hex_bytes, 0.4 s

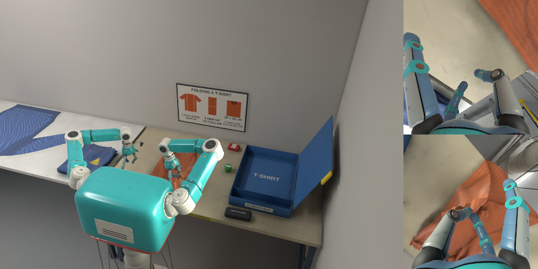R -161 1294 1416, 21 98 -6, -93 22 30, 0, tips 0 -6 124, 75 0 122, 0 6 124, -75 0 121. L -464 1334 1596, -1 100 0, 95 1 -32, 22, tips 0 18 123, 96 0 109, 0 -17 123, -96 0 108. Base. Camera 1456, 0 58 82, 100 1 0

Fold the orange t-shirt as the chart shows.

80C9D28848877FC802FEE800800800800800800800800800800800800800800800800800800D4D800800800800800800800800800800800800800800800
